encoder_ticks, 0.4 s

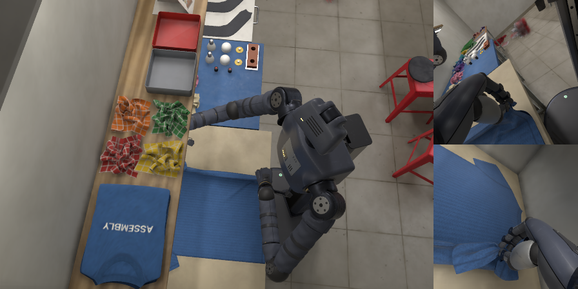R joints 29 26 -15 80 54 -72 -38, 600 -235 100, 2 2 -100, 69 72 3, 0, tips 16 43 123, 22 57 125, 4 57 125, -13 51 122, -27 53 109. L joints 47 32 -106 127 46 -38 -12, 155 -44 74, -7 -17 -98, 35 92 -18, 0, tips 14 -50 120, 23 -56 126, 5 -59 127, -13 -50 122, -28 -51 109. Torso joints 751. Base. Camera 557 421 1784, -12 -38 -92, -96 26 1
2377,2341,1875,2960,2657,1228,1617,0,16,43,123,22,57,125,4,57,125,-13,51,122,-27,53,109,2582,2409,840,3495,2571,1614,1913,0,14,-50,120,23,-56,126,5,-59,127,-13,-50,122,-28,-51,109,751,0,0,2048

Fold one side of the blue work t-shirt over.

2436,2286,1825,2909,2634,1222,1614,0,17,58,116,20,46,121,4,50,122,-13,52,122,-28,53,109,2629,2472,795,3495,2665,1729,1812,0,20,-78,101,19,-31,114,5,-43,119,-12,-50,122,-28,-51,109,751,0,0,2048
